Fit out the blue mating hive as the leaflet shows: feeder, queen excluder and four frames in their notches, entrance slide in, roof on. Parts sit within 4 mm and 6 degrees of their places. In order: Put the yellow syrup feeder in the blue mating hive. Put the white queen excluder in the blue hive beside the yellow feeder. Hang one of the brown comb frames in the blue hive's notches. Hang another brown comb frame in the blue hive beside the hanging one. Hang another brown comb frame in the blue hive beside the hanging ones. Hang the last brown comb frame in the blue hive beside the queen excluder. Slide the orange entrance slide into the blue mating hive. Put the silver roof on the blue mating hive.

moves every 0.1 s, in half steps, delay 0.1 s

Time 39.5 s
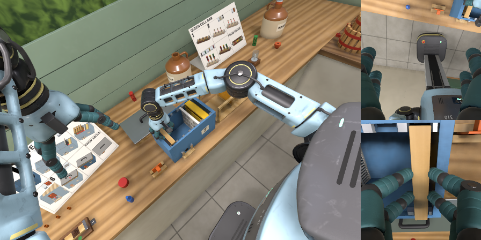C554 R455669353498600499423498436017t519484630i519516631m481516631r481484631e532600351 L438575294500600500565500576112t519566631i519434631m481434631r481566631e463557231

R508508502475500528500
R508508502475500531500e553516544
R507508503475500531500
R506506501475500531500
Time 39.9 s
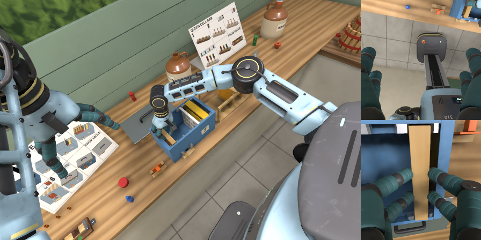C554 R456671354485598488424481437016t519484630i519516631m481516631r481484630e540602358 L438575294500600500565500576112t519566631i519434631m481434631r481566631e463557231

R506506501477500527500
R503506501483500521500t500509497m500480491r500516493
hold
hold
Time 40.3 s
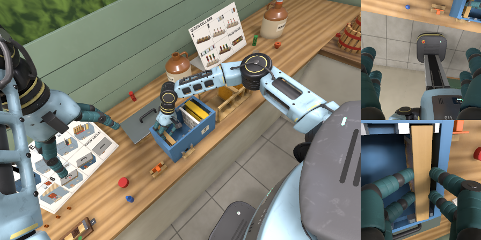C554 R457672354471593477428463441017t519485629i519518632m481518632r481486629e547605363 L438575294500600500565500576112t519566631i519434631m481434631r481566631e463557231

R501502497496500505500t500507498i500479490m500478490r500514495
hold
hold
hold
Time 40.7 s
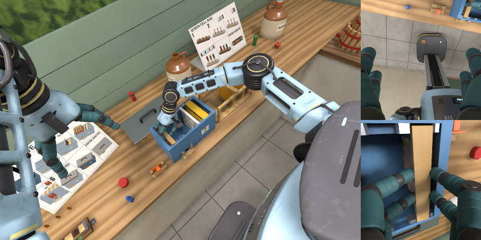C554 R457672354469592475429460442017t519485629i519518632m481519632r481486629e549605364 L438575294500600500565500576112t519566631i519434631m481434631r481566631e463557231

R501498497t500505499i500483493m500483493r500510497
R501494497t500502500i500494498m500494498r500503499
R501476497t500499500i500501500m500501500r500499500
R504454499500500500500t500498499i500503500m500503500r500498499
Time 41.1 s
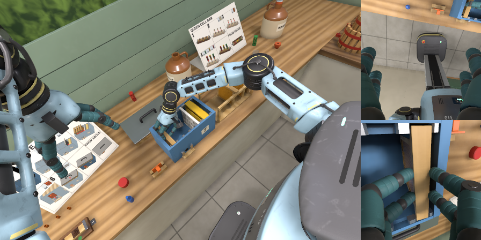C554 R456671354468591474430459442015t519485629i519516631m481516631r481486629e549606364 L438575294500600500565500576112t519566631i519434631m481434631r481566631e463557231

R521430515502500499500
R543418534504500495500t500498500i500506500m500506500r500498500e533458510
R574434559506500491500t500498502i500503500m500503500r500497502e554462517
R596458578508500487500t500497502r500497502e568474520
